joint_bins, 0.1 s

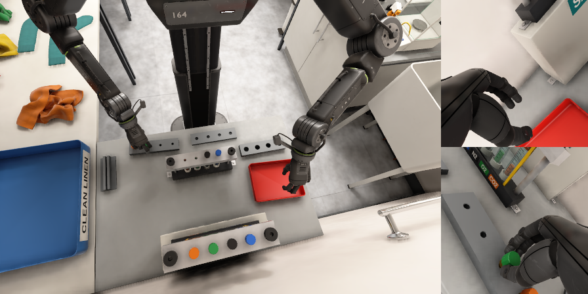R joints -38 43 -19 105 4 -19 26, 236 -269 43, 0 0 -100, 94 34 0, 14, tips 13 27 104, 21 53 105, 6 54 105, -8 34 53, -17 33 47. L joints 48 52 -81 102 26 -49 60, 511 203 193, 0 0 -100, -99 17 0, 34, tips 13 -16 104, 20 -63 106, 6 -63 105, -9 -34 55, -18 -33 50. Torso joints 928. Base. Camera 591 -86 829, -34 14 -93, 20 98 8

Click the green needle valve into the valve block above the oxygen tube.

125 131 132 143 129 116 130 0 128 129 127 128 128 128 128 128 128 128 128 128 128 128 128 128 128 128 128 128 128 128 107 128 128 128 128 128 128 128 128 128 128 128 128 128 128 128 128 128 128 128
